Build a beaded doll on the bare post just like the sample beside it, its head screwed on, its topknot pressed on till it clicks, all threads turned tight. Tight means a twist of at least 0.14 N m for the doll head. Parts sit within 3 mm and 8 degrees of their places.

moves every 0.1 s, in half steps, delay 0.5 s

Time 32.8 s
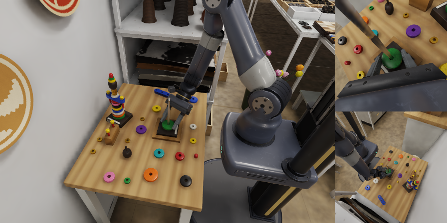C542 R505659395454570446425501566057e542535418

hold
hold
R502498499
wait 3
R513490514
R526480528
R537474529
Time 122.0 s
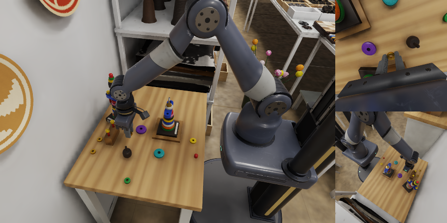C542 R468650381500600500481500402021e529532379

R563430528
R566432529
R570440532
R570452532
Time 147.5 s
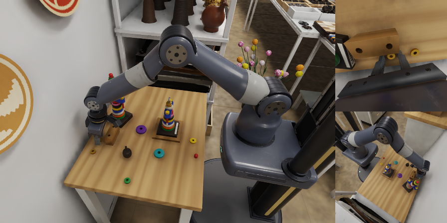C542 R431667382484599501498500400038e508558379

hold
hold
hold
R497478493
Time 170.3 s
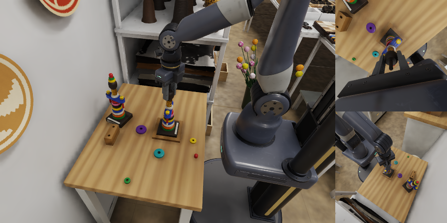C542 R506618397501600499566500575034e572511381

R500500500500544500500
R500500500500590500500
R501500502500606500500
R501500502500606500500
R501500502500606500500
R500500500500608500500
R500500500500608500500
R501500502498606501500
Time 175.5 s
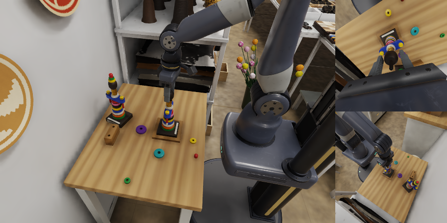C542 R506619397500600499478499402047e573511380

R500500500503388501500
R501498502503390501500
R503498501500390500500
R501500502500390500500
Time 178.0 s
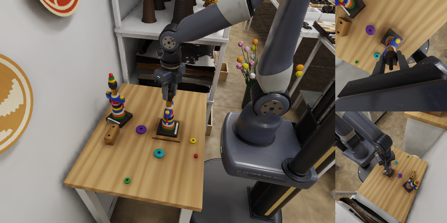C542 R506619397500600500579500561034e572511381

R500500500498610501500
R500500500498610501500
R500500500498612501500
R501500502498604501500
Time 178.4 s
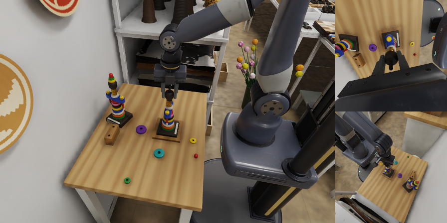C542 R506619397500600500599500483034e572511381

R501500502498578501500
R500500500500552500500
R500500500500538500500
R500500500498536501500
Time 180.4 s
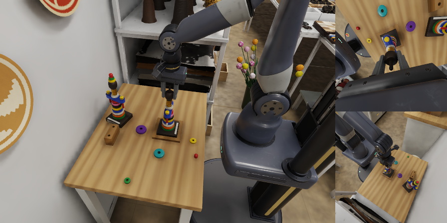C542 R506619397501600501411500546034e572511381

R500500500501522502500
R501500502500518500500
R501500502500516500500
R501500502500516500513
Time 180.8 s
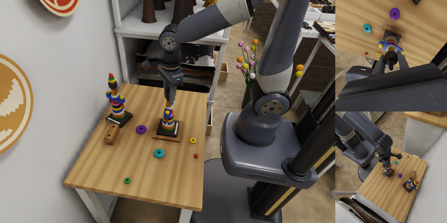C542 R506619397501600500463500593034e572511381

R500500500500510500500
hold
hold
R503498501500492500500
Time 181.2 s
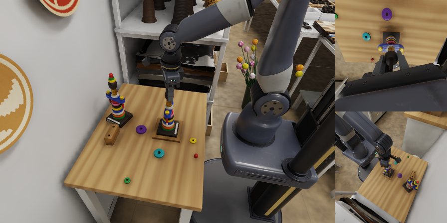C542 R506619397501600500487500599034e572511381

R503498501500454500500
R501500502500412500500
R500500500501394502500
R500500500501392502500
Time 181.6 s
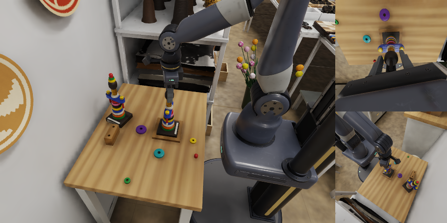C542 R506619397501600500493500600047e572511381

R502498499502390499500
R501500502502390499500
R501500502500390500500
R503500501500390500500
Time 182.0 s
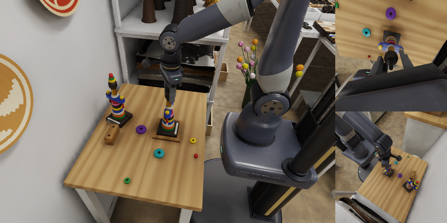C542 R506619397500600500450500587047e572511380

R502500499500390500500
R500500500500390500500
R500500500502390499500
R501498502502390499500
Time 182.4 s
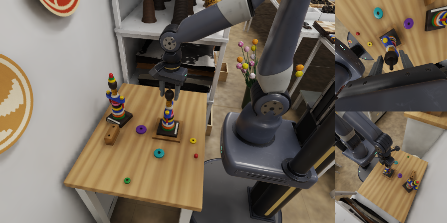C542 R506619397500600501405499531047e573511380

R501498502500390500500
R500500500500390500500
R502500499500390500500
R503500501500390500500
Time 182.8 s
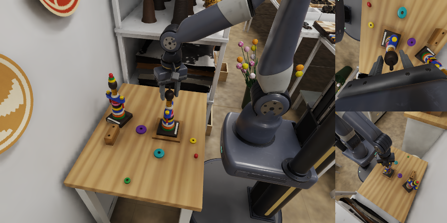C542 R506619397499600500413499450047e573511380

R501498502501390502500
R500500500503390501500
R500500500502390499500
R501500502502388499500
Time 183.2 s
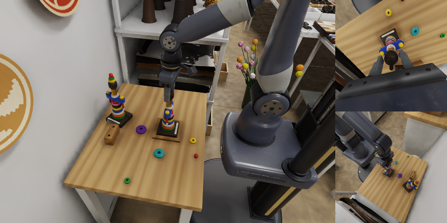C542 R506619397500600500478500402047e572511381

R501498502500390500500
R503498501500390500500
R500500500500390500500
R500500500501392502500
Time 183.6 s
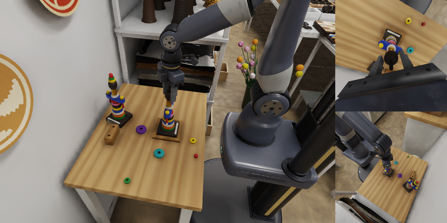C542 R506619397500600500566500425047e572511381

R500500500501390502500
R503498501500394500500
R501500502502412499500
R501500502500438500500
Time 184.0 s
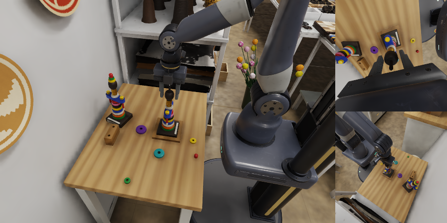C542 R506619397501600500600499500047e572511381

R500500500500466500500
R500498500
hold
R503498501500502500478
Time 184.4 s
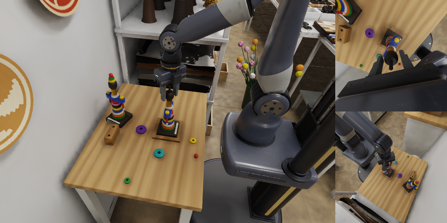C542 R506619397501600500570500572047e572511381

hold
R500500500
hold
hold
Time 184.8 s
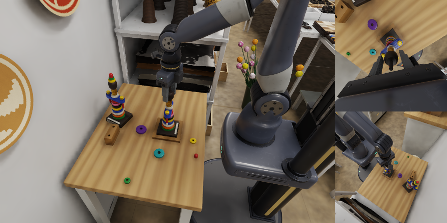C542 R506619397501600500552499585047e572511381

hold
hold
hold
R501500502498546501500
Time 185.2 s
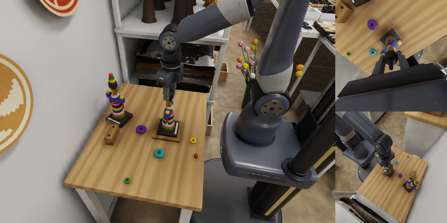C542 R506619397501600500553499585034e572511381

R501500502498592501500
R500500500498606501500
R500500500500610500500
R500500500500610500500
R501500502498610501500
R501500502499610503500
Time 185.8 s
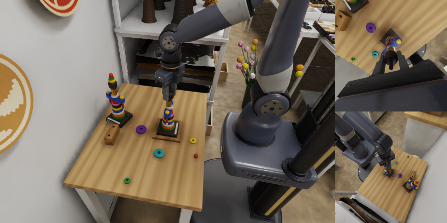C542 R506619397501600500579499562034e572511381

R501500502500610500500
R501500502500608500500
R501500502500610500500
R501500502498610501500
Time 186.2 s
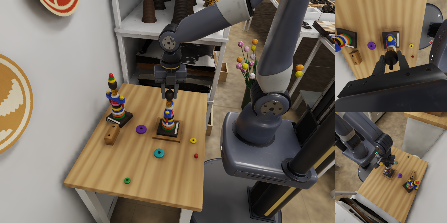C542 R506619397501600500599499483034e572511381

R501500502498612501500
R502500499500612500500
R502500499500608500500
R503500501498610501500
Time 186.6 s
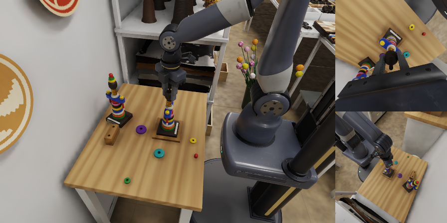C542 R506619397500600500554500416034e572511381

R501500502498610501500
R500500500498610501500
R500500500498610501500
R502500499498610501500
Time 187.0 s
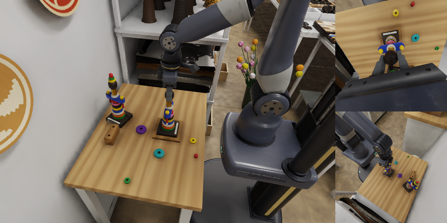C542 R506619397500600500484500401034e572511380

R502500499498612501500
R500500500499610503500
R500500500499610503500
R500500500499610503500
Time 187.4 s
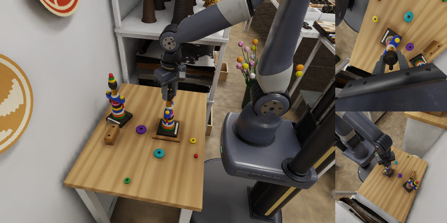C542 R506619397500600501416500446034e572511380

R500500500499610503500
R500500500498610501500
R500500500500604500500
R500500500500570500500
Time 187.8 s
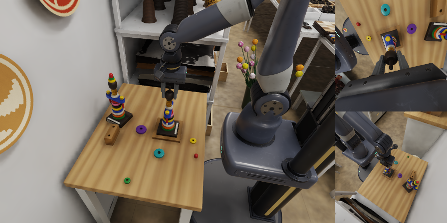C542 R506619397501600501407500536034e572511381

R500500500500536500500
R500500500500522500500
R500500500500518500500
R501500502500518500500
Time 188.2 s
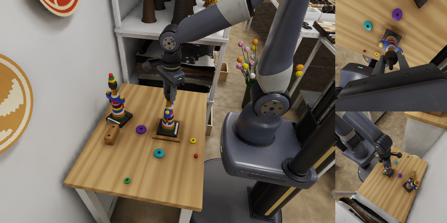C542 R506619397501600500463500593034e572511381

R501500502500516500513
R500500500500510500500
hold
hold
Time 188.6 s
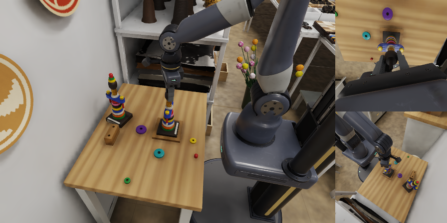C542 R506619397501600500483500598034e572511381

R501500502500492500500
R501500502500452500500
R501500502501412502500
R500500500501394502500
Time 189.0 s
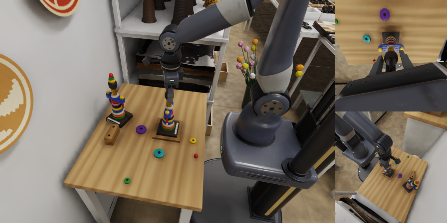C542 R506619397501600500492500600047e572511381

R502498499500390500500
R503498501500392500500
R501500502502390499500
R500500500502390499500
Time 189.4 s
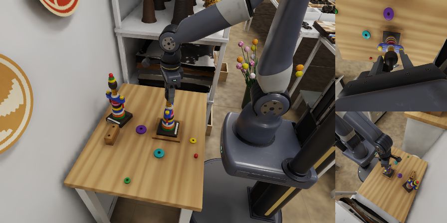C542 R506619397500600501459500591047e572511381

R500500500500390500500
R501500502500390500500
R503500501500390500500
R502500499500390500500
